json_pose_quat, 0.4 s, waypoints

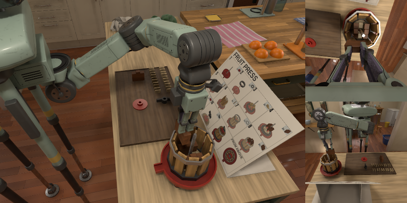R 537 -410 246, -1 1 -100, -14 -99 -1, 22. Base. Camera 301 -699 702, 30 64 -71, 91 -42 0
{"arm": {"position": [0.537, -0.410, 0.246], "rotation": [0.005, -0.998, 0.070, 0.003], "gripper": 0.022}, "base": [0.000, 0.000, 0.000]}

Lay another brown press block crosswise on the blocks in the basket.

{"arm": {"position": [0.539, -0.430, 0.240], "rotation": [0.001, -0.996, 0.093, -0.001], "gripper": 0.000}}
